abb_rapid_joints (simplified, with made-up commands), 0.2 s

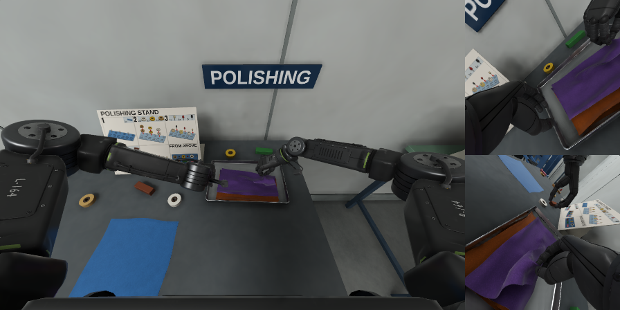R joints 77 44 -104 84 118 -41 -68, 526 -139 64, 8 1 -100, 4 100 2, 0, tips 13 36 102, 17 47 105, 4 47 104, -11 43 102, -23 45 92. L joints 91 34 -120 121 35 -69 105, 467 82 103, 0 -1 -100, -100 4 0, 20, tips 13 -23 104, 18 -56 105, 4 -56 105, -11 -56 102, -23 -58 92. Torso joints 811. Base. Head 0 48. Camera 134 -1 629, 67 0 -75, 0 -100 0
T_ROB_R: MoveAbsJ [77.1,43.5,-103.8,84.3,118.1,-40.5,-68.1], v10, fine, tool0;
T_ROB_R: g_MoveTo 0.0;
T_ROB_R: Set_thumb [13.0,36.2,102.4];
T_ROB_R: Set_index [17.3,47.4,104.7];
T_ROB_R: Set_middle [3.8,46.8,104.2];
T_ROB_R: Set_ring [-10.6,43.5,102.5];
T_ROB_R: Set_little [-22.9,44.8,91.9];
T_ROB_L: MoveAbsJ [91.1,33.8,-119.8,120.7,34.6,-68.5,104.7], v10, fine, tool0;
T_ROB_L: g_MoveTo 20.0;
T_ROB_L: Set_thumb [12.7,-23.1,104.2];
T_ROB_L: Set_index [17.9,-55.9,104.9];
T_ROB_L: Set_middle [3.5,-55.5,105.2];
T_ROB_L: Set_ring [-10.7,-55.9,102.3];
T_ROB_L: Set_little [-23.3,-57.8,92.0];
Set_torso [810.9];
Set_base [0.0,0.0,0.0];
Set_head [-0.1,48.0];

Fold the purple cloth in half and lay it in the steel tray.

T_ROB_R: MoveAbsJ [77.4,44.7,-105.1,88.4,115.7,-38.3,-64.9], v100, fine, tool0;
T_ROB_R: g_MoveTo 0.5;
T_ROB_R: Set_thumb [14.2,41.3,100.3];
T_ROB_R: Set_index [17.3,42.8,103.5];
T_ROB_R: Set_middle [3.8,45.2,103.4];
T_ROB_R: Set_ring [-10.6,43.9,102.5];
T_ROB_R: Set_little [-22.8,44.8,91.9];
T_ROB_L: g_MoveTo 20.1;
T_ROB_L: Set_thumb [12.6,-23.2,104.2];
T_ROB_L: Set_middle [3.6,-55.3,105.0];
T_ROB_L: Set_ring [-10.9,-55.7,102.5];
T_ROB_L: Set_little [-22.6,-57.9,92.1];
Set_base [-0.2,0.0,0.0];
